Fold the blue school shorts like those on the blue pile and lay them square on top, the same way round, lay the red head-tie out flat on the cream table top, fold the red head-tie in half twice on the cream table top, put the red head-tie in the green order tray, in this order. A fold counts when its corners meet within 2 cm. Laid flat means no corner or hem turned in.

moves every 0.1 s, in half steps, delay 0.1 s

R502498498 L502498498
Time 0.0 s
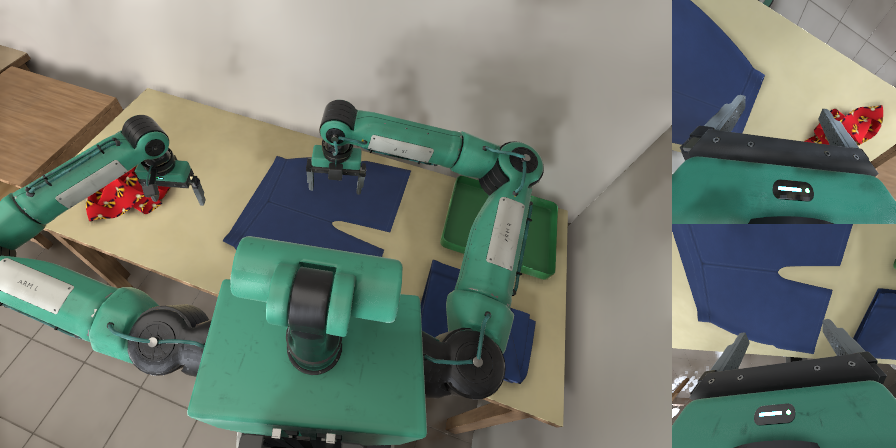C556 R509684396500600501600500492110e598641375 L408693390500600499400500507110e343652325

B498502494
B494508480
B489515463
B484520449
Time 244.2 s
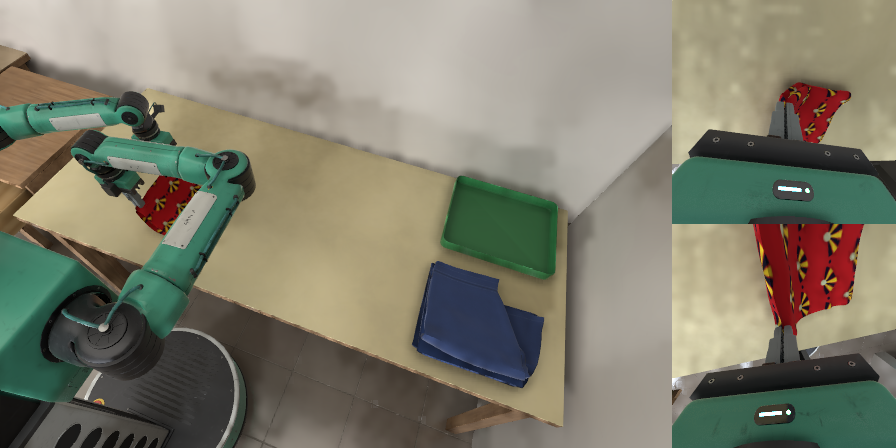C556 R366724408515599495594484469002e447664386 L379724446514599495594485469002e280675430

R463536510497500495500 L463536510500500496500e461516487
R463534510500500496500 L464536512498500496500e464510488
R463536510500500496500 L464536512497500495500e465518485
R463536510499500494500 L461536511497500495500e461522483
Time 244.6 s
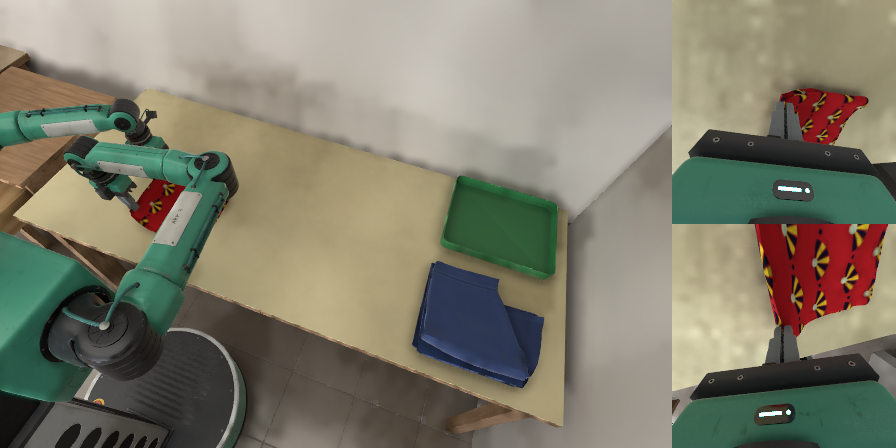C556 R357733411519598493593480469002e436668389 L370733449519598493593480469002e271678428

R461536511499500494500 L461536511499500494500e464516484
R461536511497500495500 L461536511499500494500e466516483
R463536510498500496500 L463536510499500494500
R468532508501500497500 L467532509
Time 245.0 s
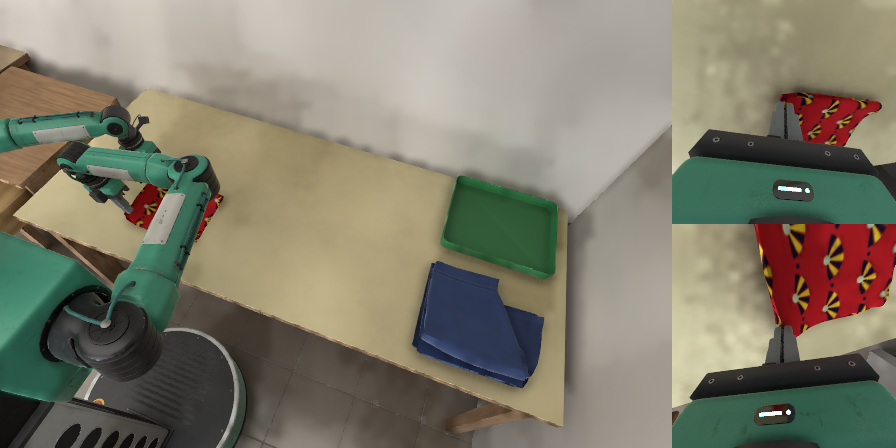C556 R349741414523597491592475469002e423673390 L362740452523597492592476470002e262682424

R472528506 L471528509
R478520506 L479520507
R486514504 L486514502
R494506501 L493506499
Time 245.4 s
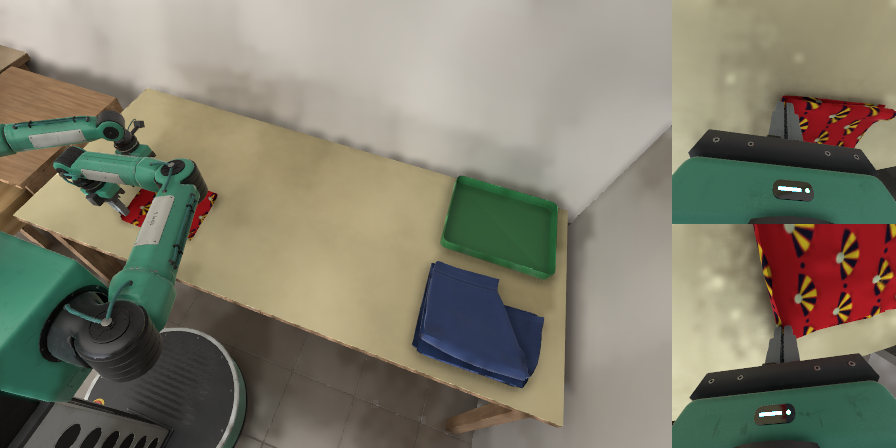C556 R343748417525597491591474469002e415676390 L356747454525597492592474470002e257684421

L499500498
R501498497
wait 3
R504498498
R505498497
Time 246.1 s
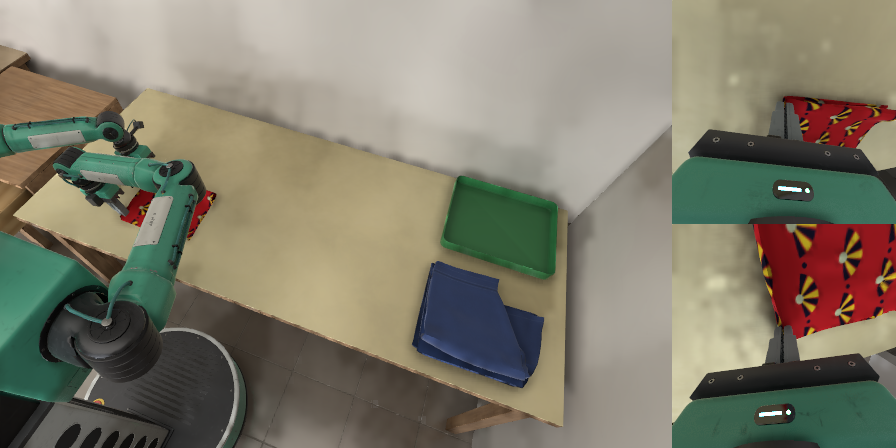C556 R342748417525597492592474469002e414677390 L355748454525597492592474470002e257685421

hold
hold
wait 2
R499494498500500500516 L499496498500500500516
R499490498 L499492498
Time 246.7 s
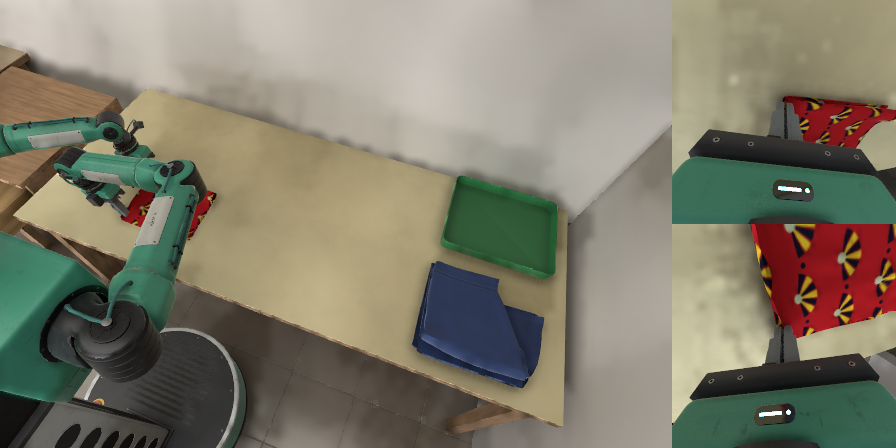C556 R343748417524597492592474469002e414677390 L355748454525597492592474470002e257685421

R497484499 L497482499
R496476500 L496474500
R494468501 L494466501
R492464502 L492464502
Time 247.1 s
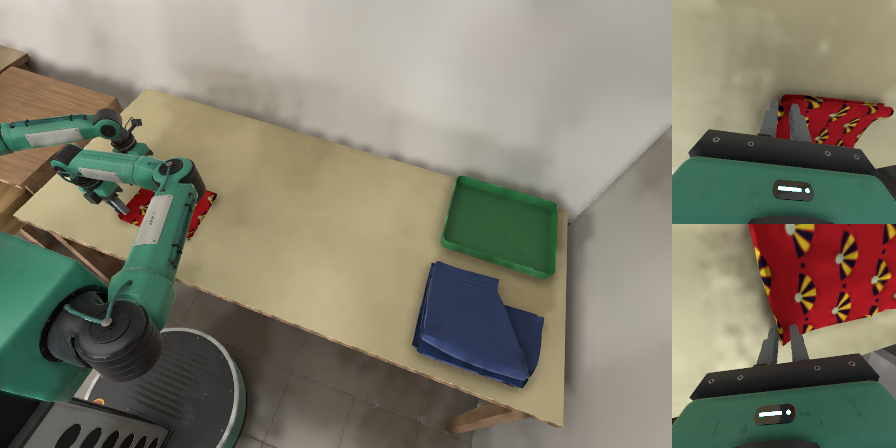C556 R342745417524597491592474469018e414675390 L354745455525597492592474470018e256683420

R496474500 L496474500
L499490498
R501498497
hold
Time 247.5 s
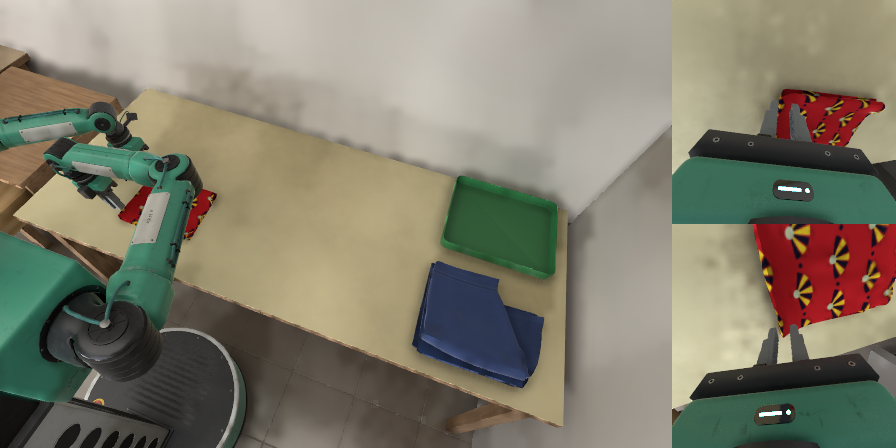C556 R340740418525597491592474469018e413673390 L353740455525597492592474470018e254681420

hold
hold
L503498497
L505498497
hold
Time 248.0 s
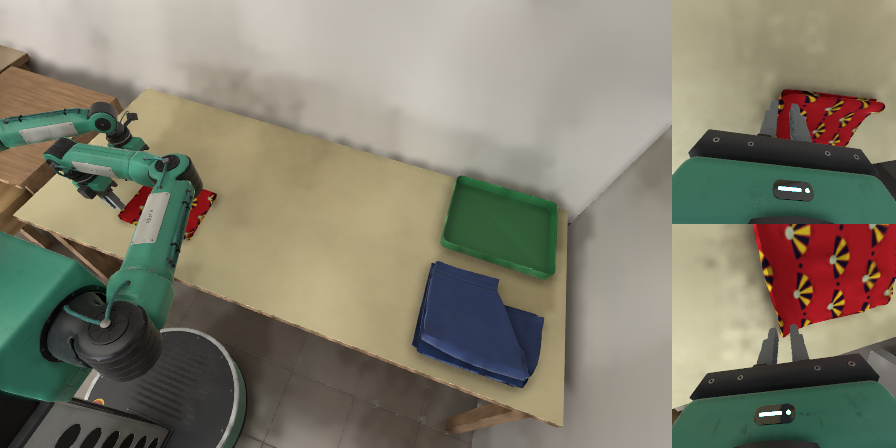C556 R340740418525597491592474469018e413673390 L353740455525597492592474470018e255682420

hold
hold
R511492491501500502496 L498492496501500502512
R526486484503500505500 L494486496501502506500
R540482477504502509500 L489480496502502508500
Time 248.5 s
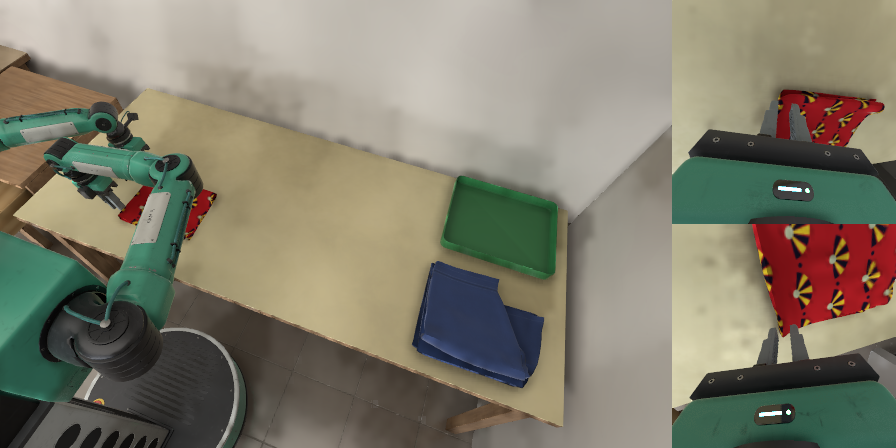C556 R341740417524597492592474469017e414672390 L353740455524597492592474470018e255681421

R548478471503502512500 L488478492504502509500
R552480469503502512500 L486480489505502511500
R554484469503502512500 L486484484503502512500
R554492469503502512500 L489490481503502512500
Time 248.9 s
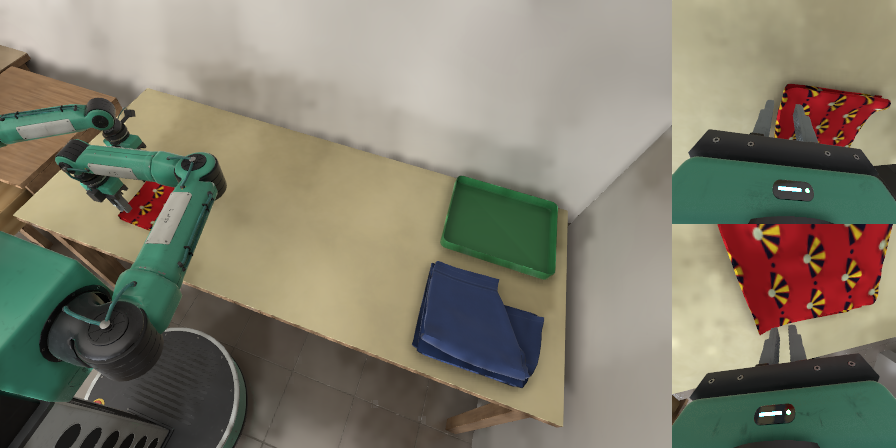C556 R351736412516599495593483468014e430671390 L350736454517598494593482468030e255679421

R556496468502500510500 L491494476504502509500
R557500467502500508500 L490496469504500509500
R559502466502500508500 L488498464502500510500e496490500
R559504466503500507500 L488498459502500510500
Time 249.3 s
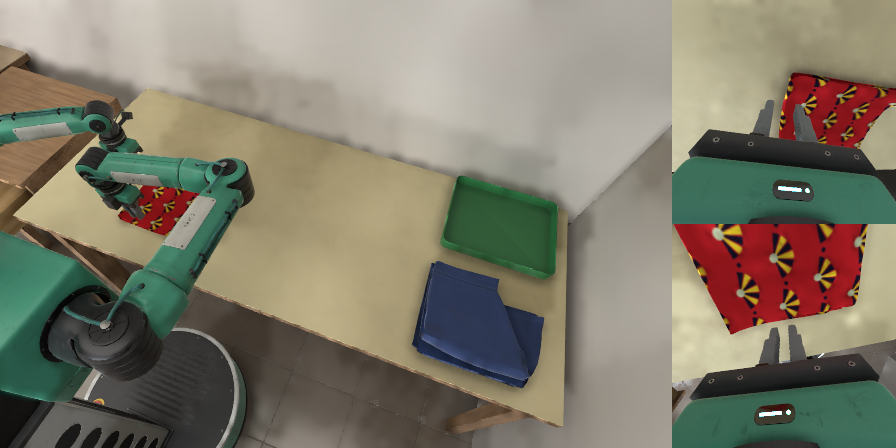C556 R363735405508600497594491467014e448671386 L348735449510599497594490466030e254677421

R557506467503500507500 L486498456502500510500
R555506470502500508500 L485498452504500509500
R547508474502500508500 L484498450503500507500
R540510477 L487500447501500506500
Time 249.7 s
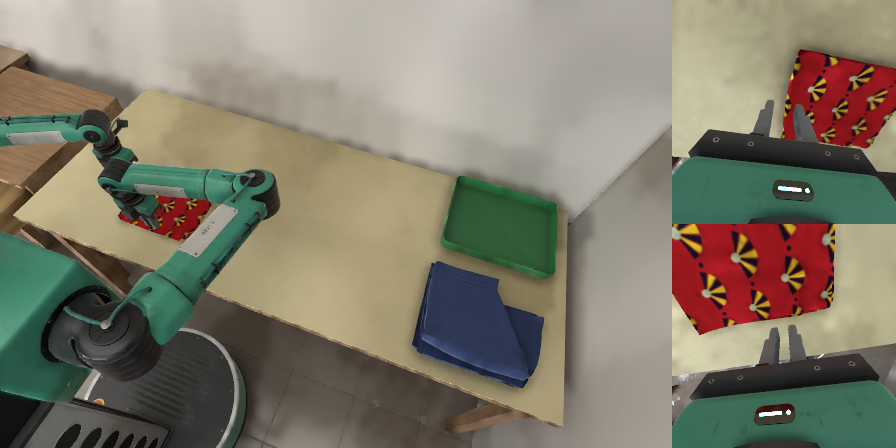C556 R374736399503600499594497467014e463673379 L345735442504600499594496466030e252676420

R533512480 L488502446
R526512486 L491506447
R519512489 L494508450
R514510491 L497508460
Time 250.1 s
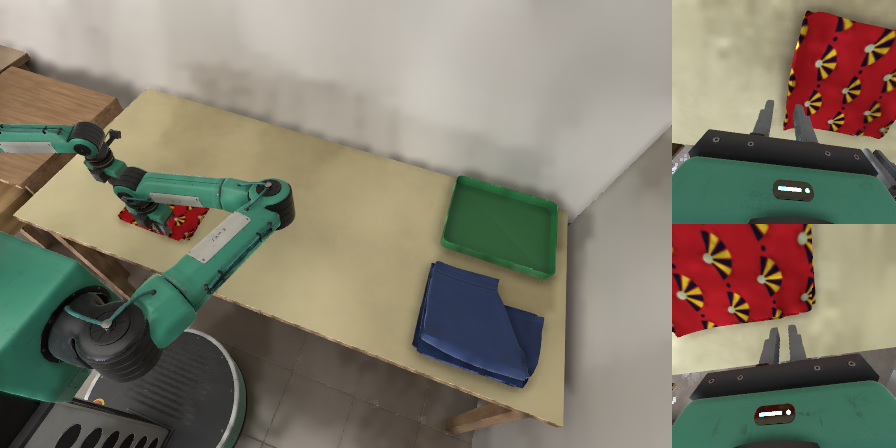C556 R382739395500600500594500467014e471674374 L342736429500600500594500466030e249676418

R508508494 L498504472
L500500485
L501500493
hold
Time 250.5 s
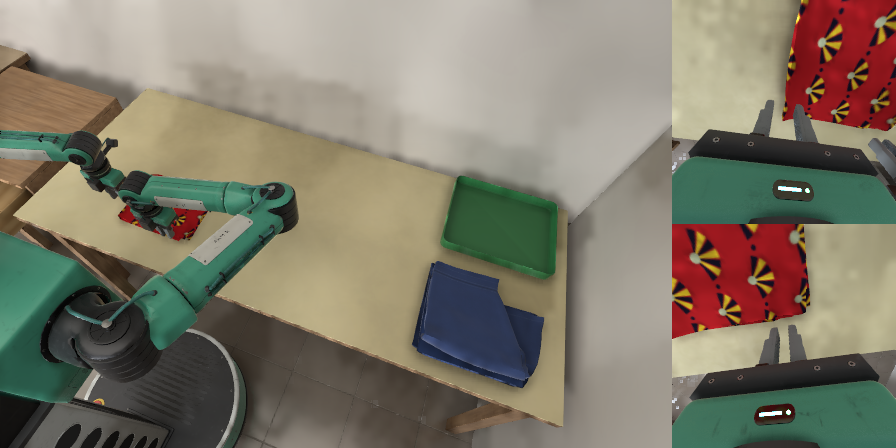C556 R384741394500600500594499467014e473675373 L341737423500600500594500466030e248677417

hold
R501502497501500502500 L504502494501500502500
R501508497 L508506490502500504500
R501512497 L511512486502500504500
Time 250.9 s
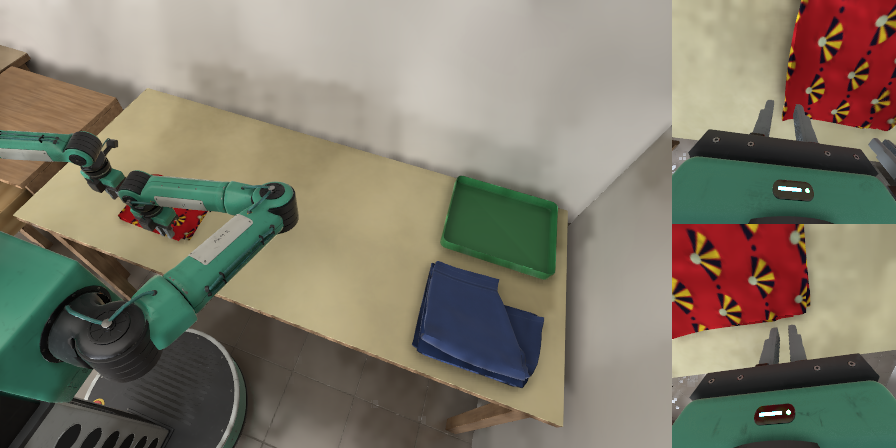C556 R384741394500600500594500467014e473675373 L341738423500600500594500466030e248678418

R500516500 L512516483503500505500e524502513
R500516500502502499500 L510518484503500505500e526504512
R501516497 L508520488502500504500
R501516497 L503522492
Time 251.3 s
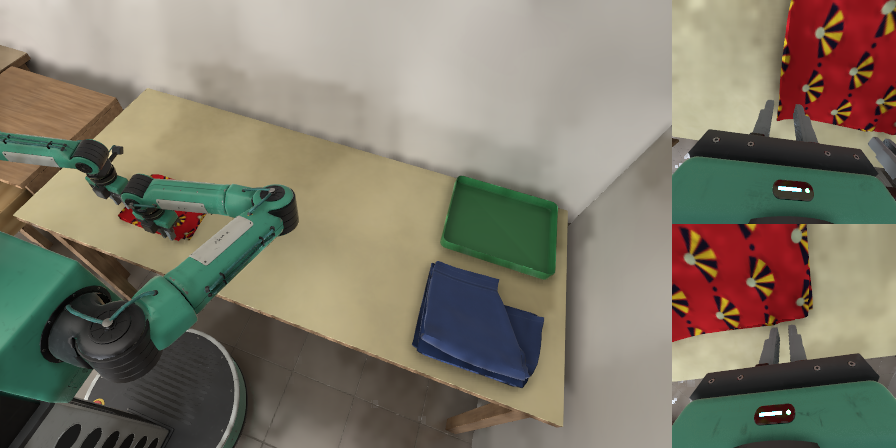C556 R384745394500600500594500466014e473677373 L343741420496600501594504466030e253679420

R499516498 L500522496501500502500
R499514498 L500522496
R502512499 L501520497
R502508499 L501514497
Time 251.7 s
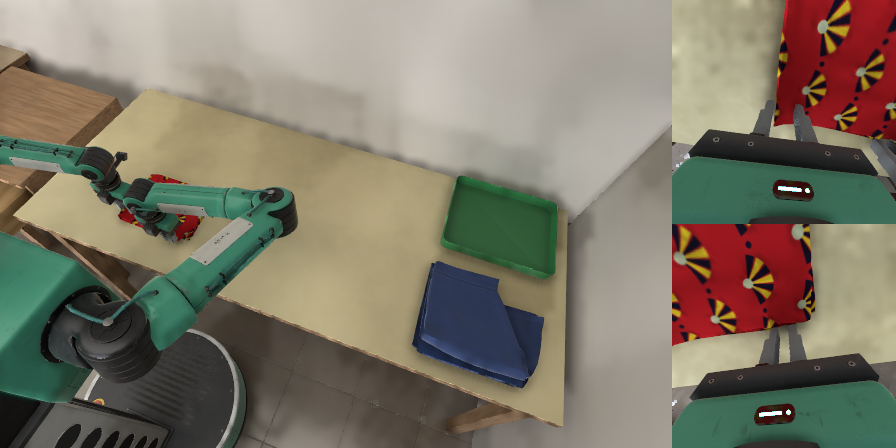C556 R384749394500600500594500466014e472679372 L344747419494600502594506466030e254681420

R502506499 L501508497
L501504497
hold
hold
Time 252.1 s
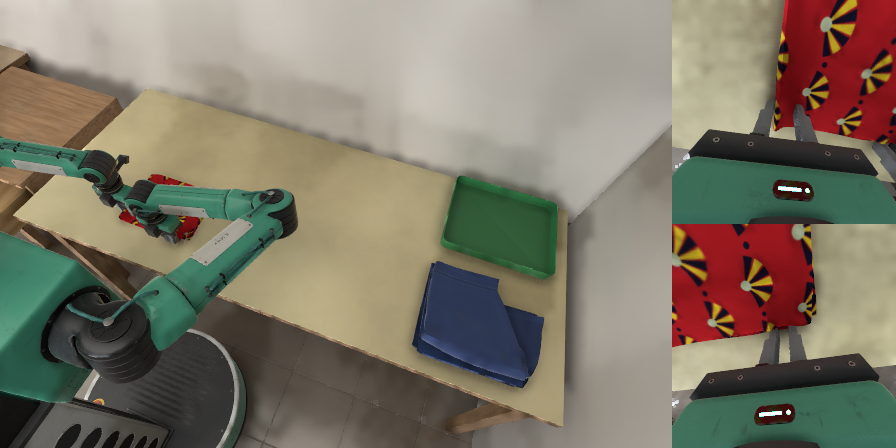C556 R384750394500600500594500466014e472680372 L344749419494600502594506466030e254683420

hold
R501500497
R501502497
R501504497
R501504497 L501498497
R501506497
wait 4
R501504497 L501500497
hold
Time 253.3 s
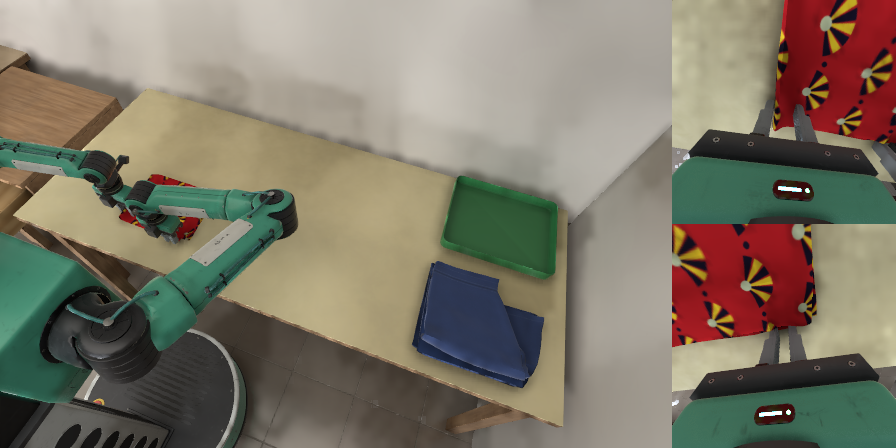C556 R384750394500600501594500466014e472680372 L344749419495600502594506466030e254683420

L502500499
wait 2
L499498498
hold
L501500497
L501502497
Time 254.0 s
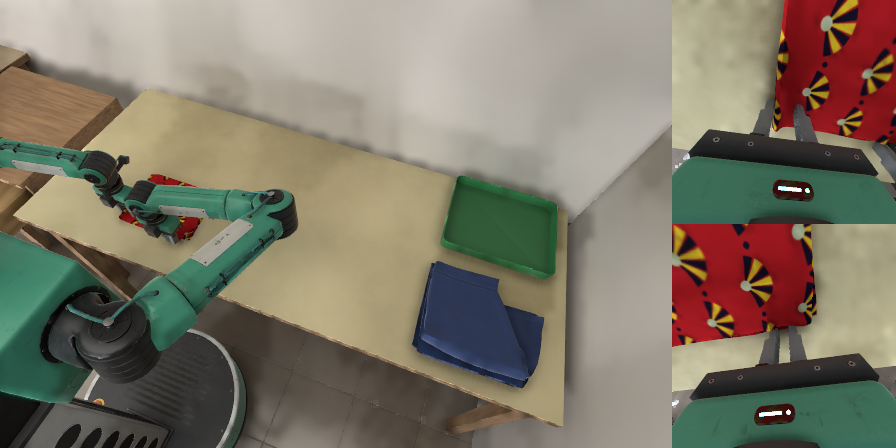C556 R384750394500600501594500466014e472680372 L344750419495600502594506466030e254683420

L499502498
L497502499
L496502500
L494500501
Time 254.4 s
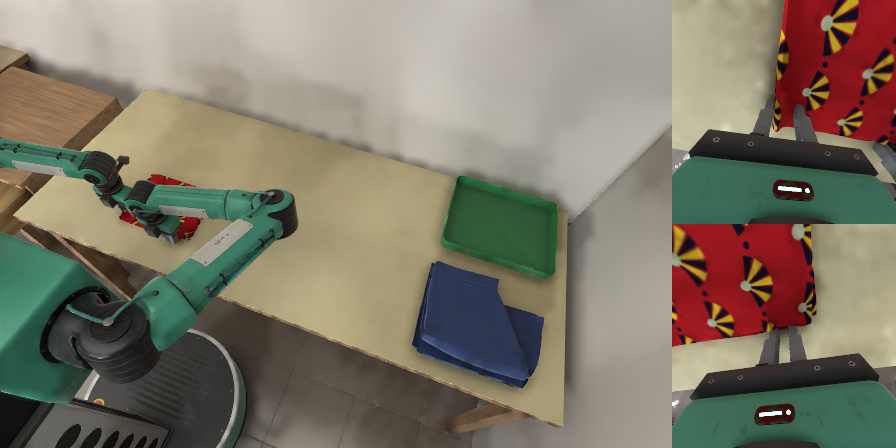C556 R384750394500600501594500466014e472680372 L344750419495600502594505466030e254683420

L490500502
L488500503
L492500502
hold
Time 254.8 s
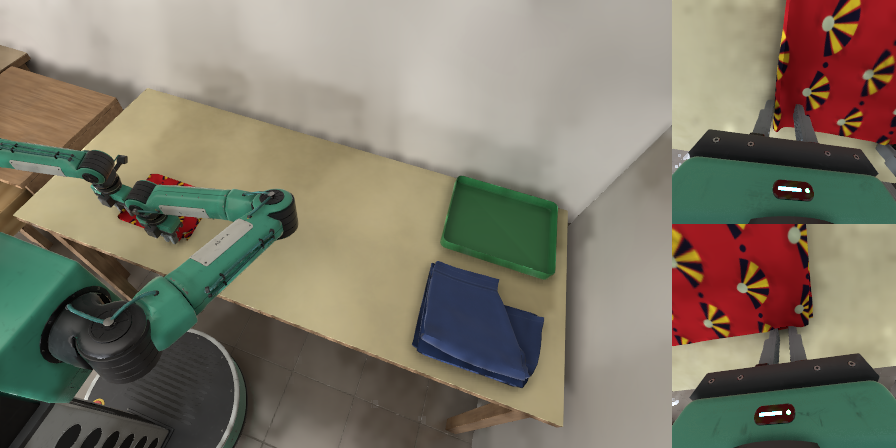C556 R384750394500600501594500466014e472680372 L342750420495600502594505466030e252683419

hold
L497500499
L494500501
L492500502
L490500502
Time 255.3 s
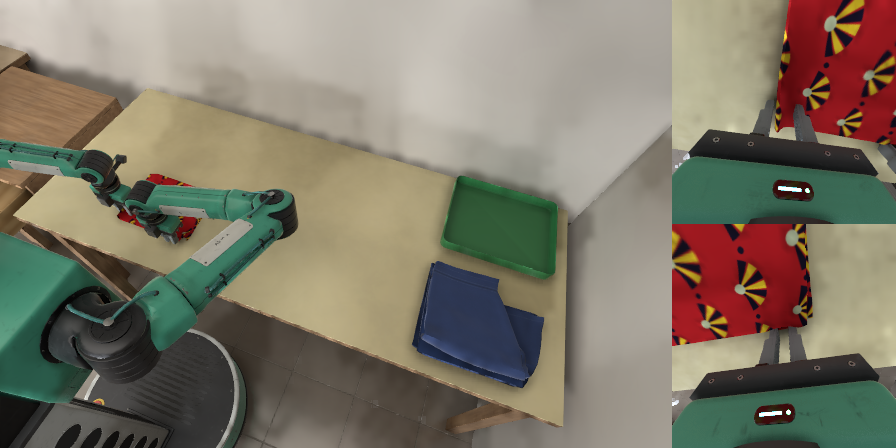C556 R384750394500600501594500466014e472680372 L341750420495600502594505466030e251682418

L489500501
L489500501
L492500502
hold
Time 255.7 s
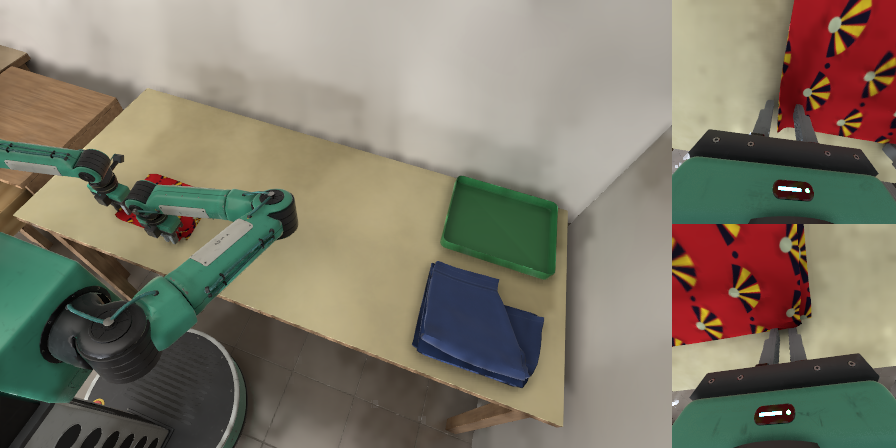C556 R384750394500600501594500466014e472680372 L339750421495600502594505466030e250682417

L497500499
hold
hold
hold
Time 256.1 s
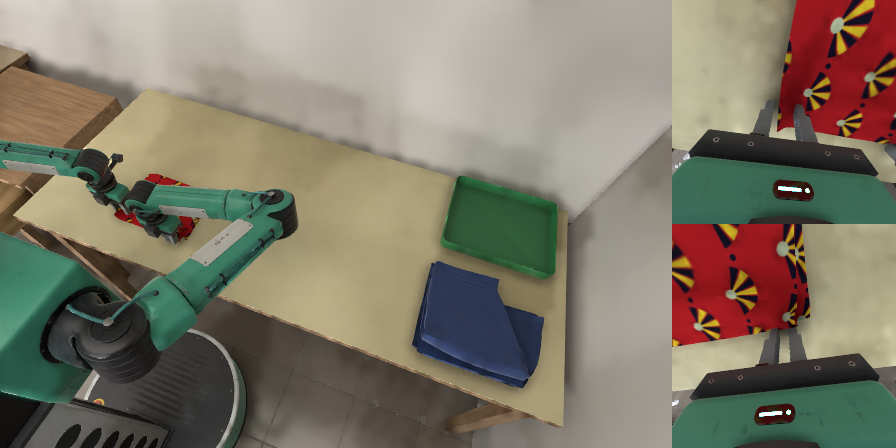C556 R384750394500600501594500466014e472680372 L338750421495600502594505466030e249682417

R500492496
R500484491
R502478481
R505474469
R508478461
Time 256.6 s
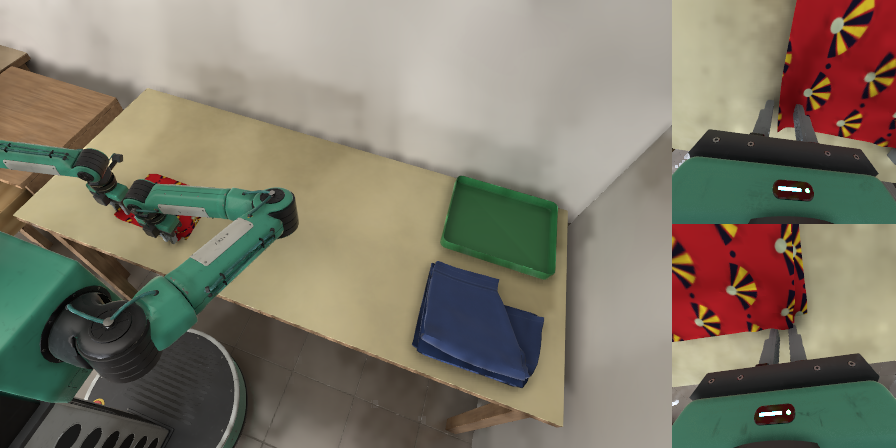C556 R384748392500600501594500466014e473679372 L338750421495600501594505466030e249682417

R511486457
R512490455
R513492457
R511496462
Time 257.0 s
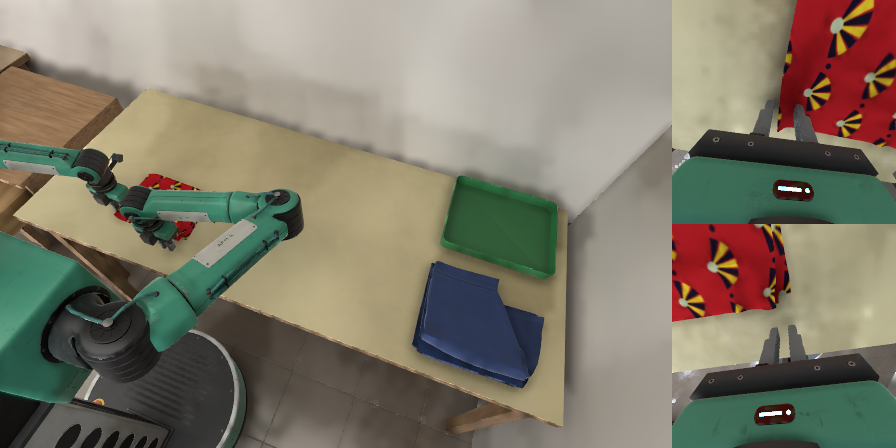C556 R386744384500600501594500466014e477678370 L338750421495600502594505466030e249682417

R511498466
R509498472
R508498479
R504500489
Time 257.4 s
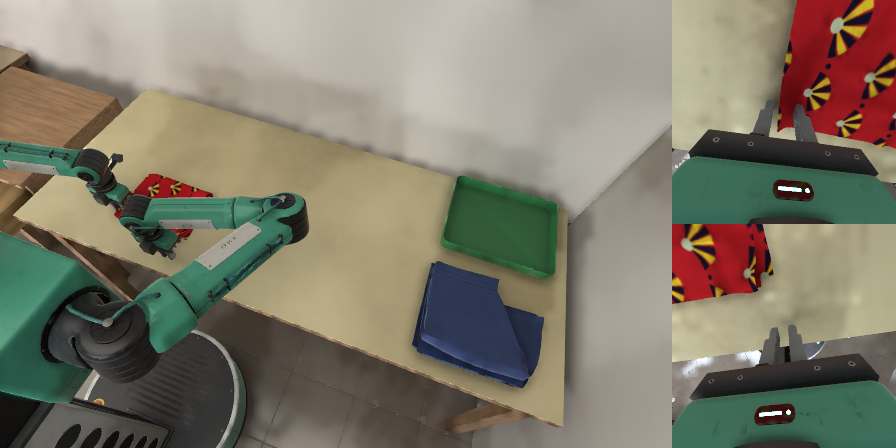C556 R389744377500600501594500466014e479678367 L338750421495600502594505466030e249682417

hold
hold
hold
R514498496
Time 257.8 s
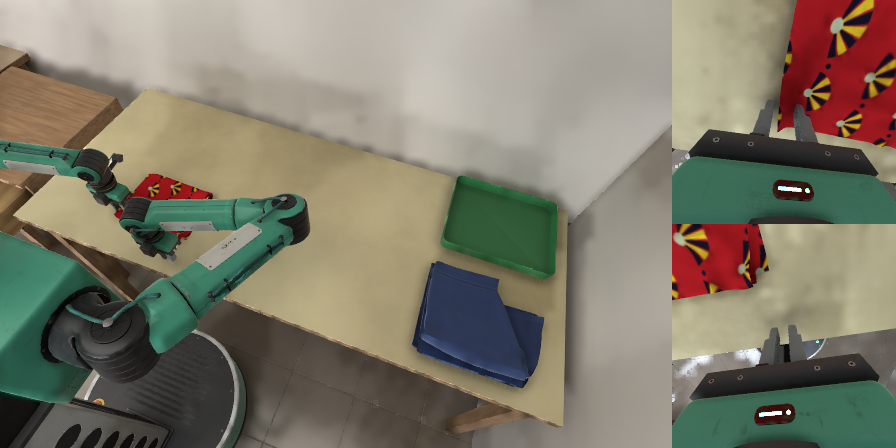C556 R389744376500600501594500466014e480678367 L338750421495600502594505466030e249682417

R528500494
R544500495
R553500495
R558500493
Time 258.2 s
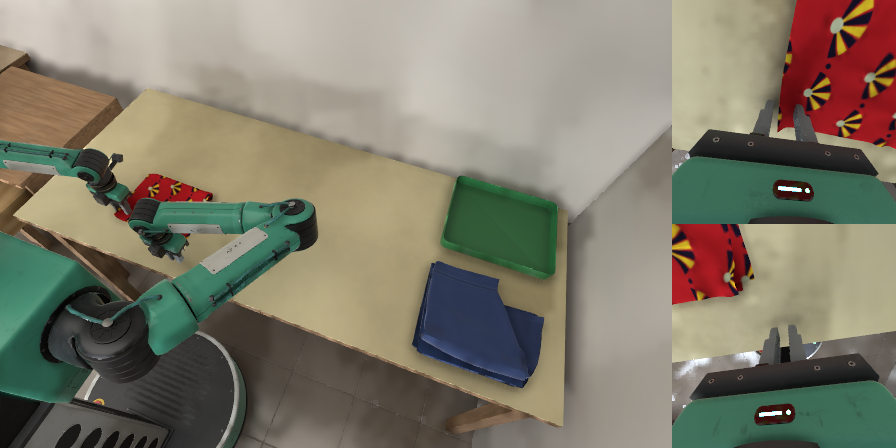C556 R396744375500600501594500466014e485677363 L338750421495600502594505466030e249682417

R560502492
R558502493
R557502494
R552502494
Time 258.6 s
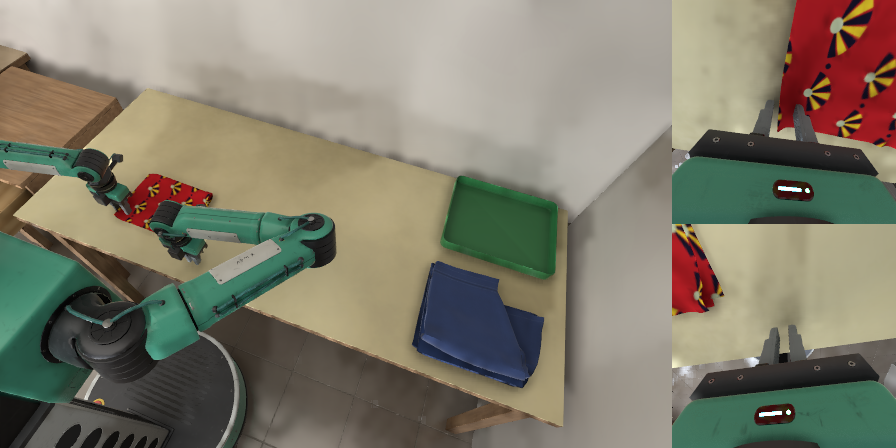C556 R409745374500600501594500466014e496675352 L338750421495600502594505466030e249682417

R546500494
R535500495
R522500496500500500500
R510498498
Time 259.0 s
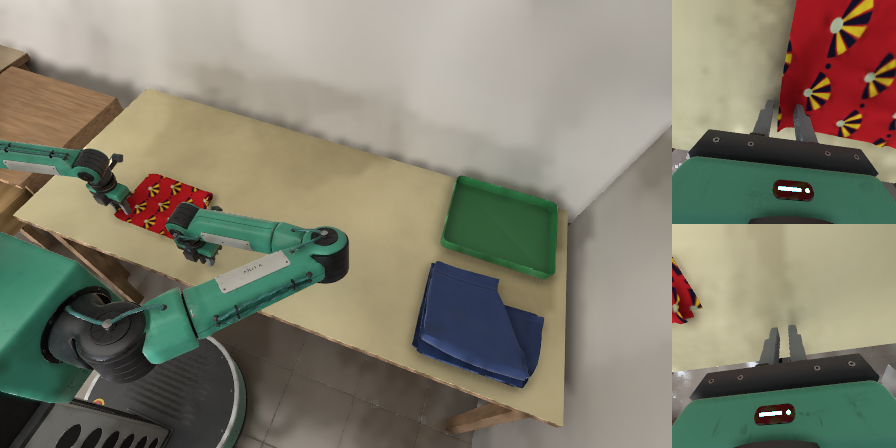C556 R418745373500600501594500466014e503673342 L338750421495600502594506466030e249682417

R504498498
hold
hold
R495488509500504500522 L500486500501498497506
R489476520498508501500 L502474499500496496500
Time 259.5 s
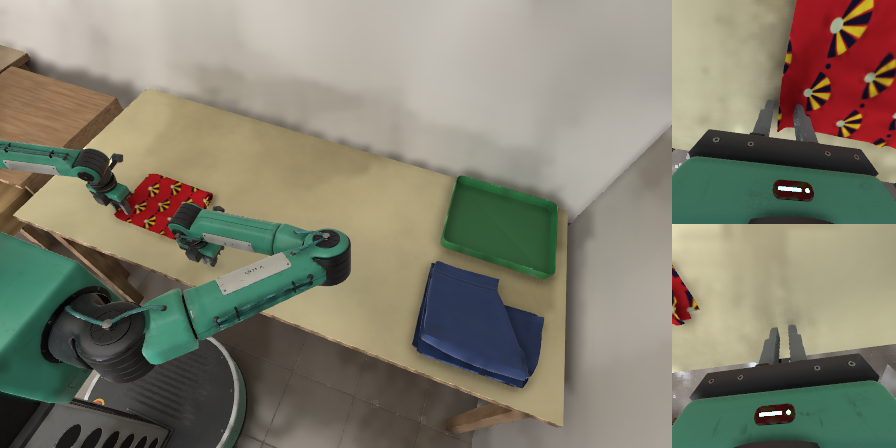C556 R419745373500600501594500466014e503673340 L338750421495600502594506466030e249682417

R484468532498514501500 L503464501499490494500
R479468540500518500500 L501460502498486492500
R479474545500526500500e477486537 L504466505497476495500
R481482544500532500500 L508474507499468498500
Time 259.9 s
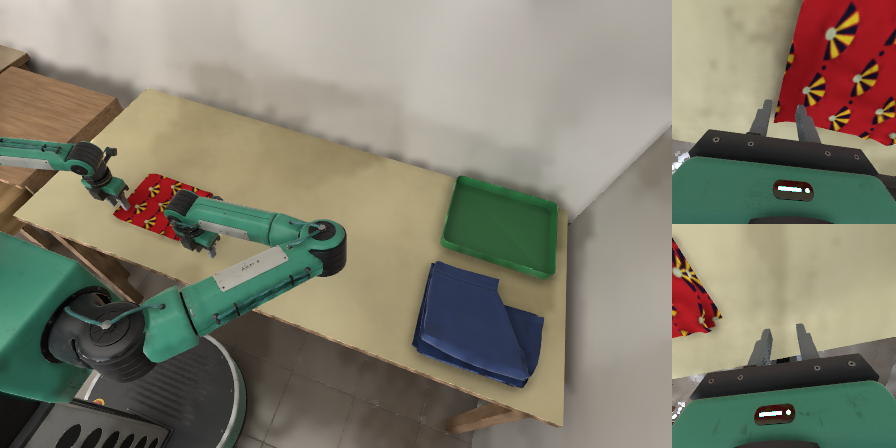C556 R416739380500600500590500457036e500671346 L339743421499600501596501473036e246679416

R484486547500536500500 L511478515500466500500
R486488546500536500500 L515480517500466500500
R486488546502534499500 L516484521500464500500
R486490546502534499500 L517486523500464500500
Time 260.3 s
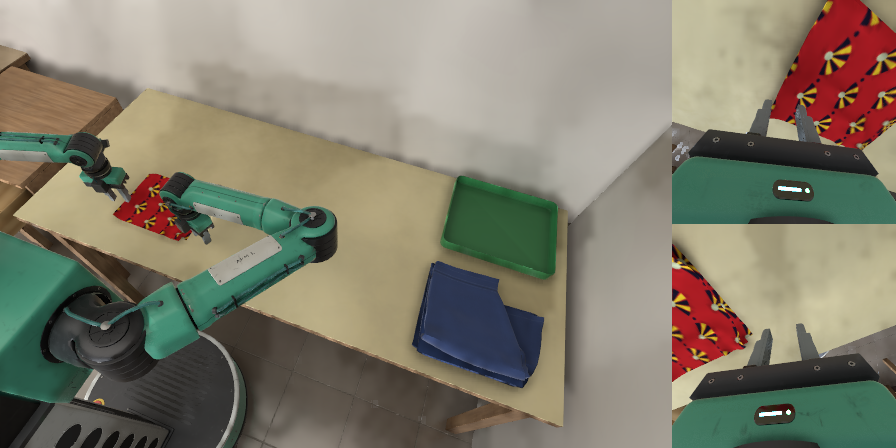C556 R412736390499600499576500435036e496669353 L341738424500600500600500497036e248678417

R486492546502536499500 L518486525500464500500
R486492546500536500500 L519488527500464500500
R488494545500534500500 L518492525500466500500
R489496543502534499500 L517494523500466500500e523500511
